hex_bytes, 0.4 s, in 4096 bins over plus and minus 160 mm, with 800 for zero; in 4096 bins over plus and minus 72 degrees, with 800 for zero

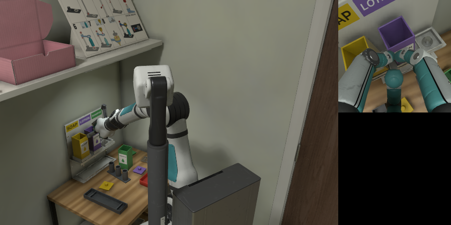R -344 760 1347, -56 60 58, 65 75 -15, 33, tips 0 -12 147, 12 -3 147, 24 33 147, 12 -17 93, -39 -12 147. Camera 1802, 1 43 90, 100 -2 0

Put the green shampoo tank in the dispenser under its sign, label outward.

87590C8117CD8CD897CB6800800800800800800800800800800800800800800800
